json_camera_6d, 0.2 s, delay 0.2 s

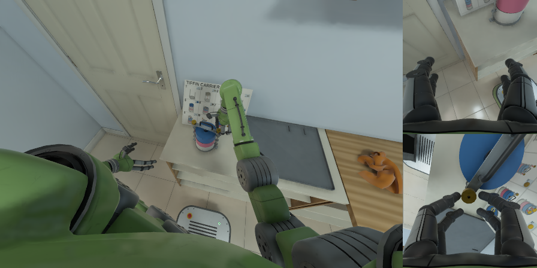R 111 -25 718, -1 56 83, -21 -81 55, 32, tips 18 -24 147, 18 24 147, -18 21 146, -18 -21 146. L -302 110 694, 39 -13 91, 77 58 -24, 126, tips 18 74 147, 18 -74 147, -18 -74 147, -18 74 147. Base. Camera 770, 0 -56 -83
{"right": {"position": [0.111, -0.025, 0.718], "rotation": [-0.977, 0.171, -0.125, -0.212, -0.810, 0.546], "gripper": 0.032, "thumb": [0.018, -0.024, 0.147], "index": [0.018, 0.024, 0.147], "middle": [-0.018, 0.021, 0.146], "ring": [-0.018, -0.021, 0.146]}, "left": {"position": [-0.302, 0.110, 0.694], "rotation": [0.501, -0.802, -0.325, 0.775, 0.583, -0.244], "gripper": 0.126, "thumb": [0.018, 0.074, 0.147], "index": [0.018, -0.074, 0.147], "middle": [-0.018, -0.074, 0.147], "ring": [-0.018, 0.074, 0.147]}, "base": [0.000, 0.000, 0.000]}

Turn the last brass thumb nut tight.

{"right": {"position": [0.108, -0.030, 0.722], "rotation": [-0.813, 0.479, -0.332, -0.583, -0.675, 0.452], "gripper": 0.010, "thumb": [0.018, -0.018, 0.145], "index": [0.018, 0.015, 0.145], "middle": [-0.018, 0.014, 0.144], "ring": [-0.018, -0.013, 0.144]}, "left": {"position": [-0.302, 0.111, 0.694], "rotation": [0.502, -0.802, -0.325, 0.775, 0.584, -0.244], "gripper": 0.126, "thumb": [0.018, 0.074, 0.147], "index": [0.018, -0.074, 0.147], "middle": [-0.018, -0.074, 0.147], "ring": [-0.018, 0.074, 0.147]}, "base": [0.000, 0.000, 0.000]}
